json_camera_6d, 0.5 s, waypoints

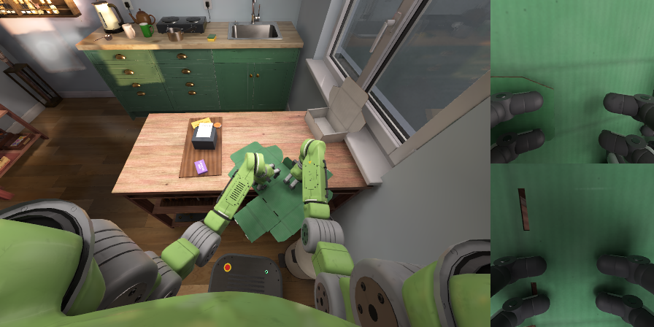R 249 97 830, -4 59 81, -80 47 -38, 40, tips 19 -28 130, 18 28 131, -18 28 131, -18 -28 130. L 115 80 817, 34 31 89, 73 -69 -4, 48, tips 18 32 131, 18 -31 130, -18 -32 130, -18 32 131. Base. Camera 1518, 0 -57 -82
{"right": {"position": [0.249, 0.097, 0.830], "rotation": [0.602, 0.659, -0.451, -0.797, 0.466, -0.384], "gripper": 0.040, "thumb": [0.019, -0.028, 0.130], "index": [0.018, 0.028, 0.131], "middle": [-0.018, 0.028, 0.131], "ring": [-0.018, -0.028, 0.130]}, "left": {"position": [0.115, 0.080, 0.817], "rotation": [-0.598, -0.658, 0.459, 0.727, -0.686, -0.037], "gripper": 0.048, "thumb": [0.018, 0.032, 0.131], "index": [0.018, -0.031, 0.130], "middle": [-0.018, -0.032, 0.130], "ring": [-0.018, 0.032, 0.131]}, "base": [0.000, 0.000, 0.000]}

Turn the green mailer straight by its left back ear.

{"right": {"position": [0.249, 0.104, 0.836], "rotation": [0.602, 0.656, -0.455, -0.796, 0.453, -0.401], "gripper": 0.044, "thumb": [0.019, -0.032, 0.134], "index": [0.018, 0.028, 0.131], "middle": [-0.018, 0.028, 0.131], "ring": [-0.018, -0.035, 0.134]}, "left": {"position": [0.100, 0.059, 0.771], "rotation": [-0.598, -0.660, 0.455, 0.733, -0.680, -0.023], "gripper": 0.049, "thumb": [0.018, 0.032, 0.131], "index": [0.018, -0.032, 0.131], "middle": [-0.018, -0.032, 0.131], "ring": [-0.018, 0.032, 0.131]}, "base": [0.000, 0.000, 0.000]}
